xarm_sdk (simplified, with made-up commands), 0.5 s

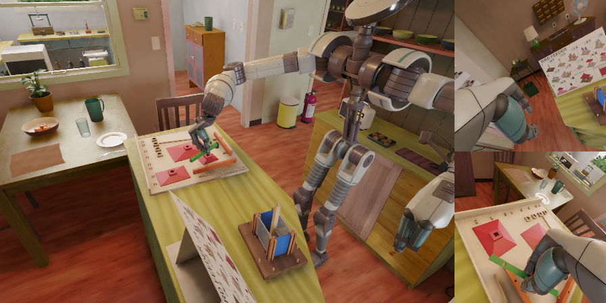R 715 -204 122, -10 24 -96, 36 -90 -26, 8, tips 20 25 156, 29 52 143, 8 55 142. L 580 633 347, 0 0 -100, -98 -20 0, 15, tips 21 -33 153, 23 -83 155, 8 -54 93. Base. Camera 1108 766 822, -40 -72 -56, -88 47 2
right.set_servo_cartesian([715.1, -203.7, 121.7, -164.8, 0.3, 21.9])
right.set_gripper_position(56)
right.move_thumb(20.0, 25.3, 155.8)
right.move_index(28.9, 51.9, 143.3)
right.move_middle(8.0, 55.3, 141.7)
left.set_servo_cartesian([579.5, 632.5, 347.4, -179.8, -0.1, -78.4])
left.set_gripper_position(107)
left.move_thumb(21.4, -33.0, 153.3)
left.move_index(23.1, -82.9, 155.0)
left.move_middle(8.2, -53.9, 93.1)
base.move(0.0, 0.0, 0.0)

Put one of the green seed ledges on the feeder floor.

right.set_servo_cartesian([727.4, -80.4, 140.6, -164.8, -0.1, 36.6])
right.set_gripper_position(0)
right.move_thumb(21.0, 38.6, 154.3)
right.move_index(29.0, 46.2, 139.9)
right.move_middle(7.3, 52.8, 139.9)
left.set_gripper_position(104)
left.move_thumb(21.3, -33.4, 153.3)
left.move_index(22.8, -81.9, 154.9)
left.move_middle(8.1, -54.0, 93.3)
base.move(-0.1, 0.1, 0.0)
